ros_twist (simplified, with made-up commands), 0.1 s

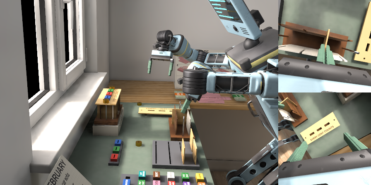R 537 -308 223, 12 34 -93, 95 -32 0, 110. L 417 -40 96, 38 0 -92, 1 -100 0, 3. Base. Camera 572 1526 634, 4 -96 -28, -100 -5 2

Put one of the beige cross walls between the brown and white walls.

right_twist: {linear: {x: 0.000, y: 0.000, z: 0.000}, angular: {x: 0.00, y: 0.00, z: 0.00}}
right_gripper: {position: 0.110}
left_twist: {linear: {x: 0.000, y: -0.001, z: -0.006}, angular: {x: -0.01, y: 0.02, z: 0.00}}
left_gripper: {position: 0.000}
cmd_vel: {linear: {x: 0.000, y: 0.000}, angular: {z: 0.00}}
